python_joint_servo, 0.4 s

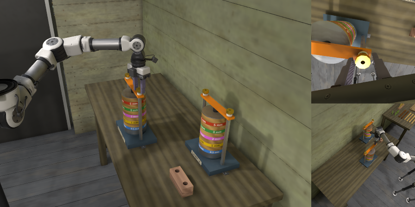R joints -46 111 91 81 69 92 -47, 810 38 1079, 0 0 -100, 21 -98 0, 40. Torso joints 665. Base. Camera 255 -1035 1673, 45 75 -49, 86 -52 0
arm.servo_j([-0.806, 1.943, 1.588, 1.415, 1.197, 1.613, -0.824])
arm.gripper.move(0.040)
torso.move(0.665)
base.move(0.000, 0.000, 0.000)

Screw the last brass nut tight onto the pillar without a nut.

arm.servo_j([-0.807, 1.953, 1.597, 1.420, 1.191, 1.604, -1.717])
